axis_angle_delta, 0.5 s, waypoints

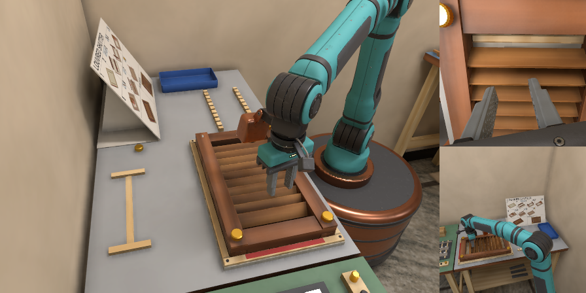R 570 489 94, -2 3 -100, 95 31 -1, 38. Camera 794 966 607, -13 -77 -62, -99 16 2

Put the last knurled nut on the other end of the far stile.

position: 7.8 -6.6 -0.9; rotation: 0.04 0.02 1.00 37.4
